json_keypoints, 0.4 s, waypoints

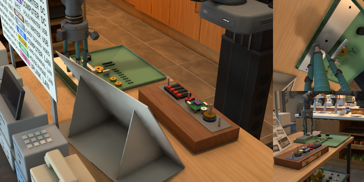R 719 -95 877, 1 -1 -100, -26 -97 0, 58. Camera 1228 1229 1567, -44 -75 -49, -86 50 1
{"arm": {"points": [717.8, -94.7, 997.4, 728.7, -57.8, 877.3, 708.4, -132.8, 877.5]}}

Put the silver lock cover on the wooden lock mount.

{"arm": {"points": [717.6, -94.7, 991.4, 728.7, -57.8, 871.3, 708.4, -132.8, 871.5]}}
